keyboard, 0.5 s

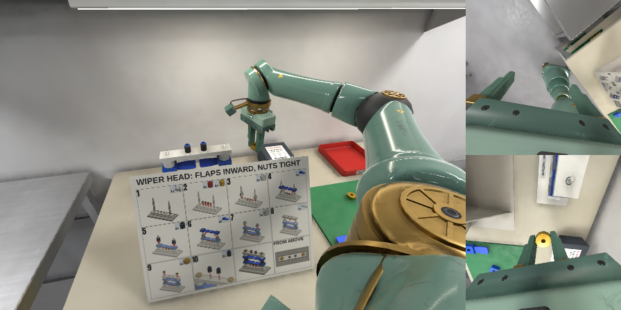R 71 362 563, -1 100 0, -52 0 85, 28. L -484 166 -67, 0 100 0, 66 0 75, 110. Base. Head -49 35. Camera 567, 0 58 81, 100 0 0

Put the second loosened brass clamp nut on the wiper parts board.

R> d98 f57 s6 k1 e57 x28
